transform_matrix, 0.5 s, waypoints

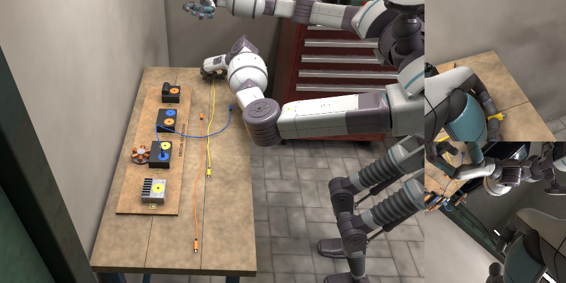R 789 -507 274, 71 65 26, -67 74 1, 11, tips 24 36 133, 26 81 135, 9 54 93. L 682 -425 -1, 3 -36 -93, -100 0 -4, 0, tips 25 -42 133, 27 -68 135, 9 -54 90. Base. Camera 657 1020 972, 1 -73 -68, -100 -3 1
right matrix: 0.188 -0.675 0.714 0.789 0.179 0.738 0.651 -0.507 -0.966 0.006 0.259 0.274; gripper: 0.011; thumb: 0.024 0.036 0.133; index: 0.026 0.081 0.135; middle: 0.009 0.054 0.093
left matrix: -0.017 -0.999 0.032 0.682 -0.932 0.004 -0.362 -0.425 0.362 -0.035 -0.932 -0.001; gripper: 0.000; thumb: 0.025 -0.042 0.133; index: 0.027 -0.068 0.135; middle: 0.009 -0.054 0.090
base: 0.000 0.000 0.000

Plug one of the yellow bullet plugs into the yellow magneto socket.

right matrix: 0.179 -0.667 0.723 0.790 0.171 0.745 0.645 -0.507 -0.969 0.008 0.248 0.273; thumb: 0.024 0.036 0.134; index: 0.025 0.081 0.135
left matrix: -0.017 -0.999 0.034 0.683 -0.932 0.004 -0.362 -0.425 0.361 -0.038 -0.932 0.028; thumb: 0.025 -0.047 0.131; index: 0.028 -0.064 0.134; middle: 0.009 -0.055 0.085
base: -0.001 0.001 0.001
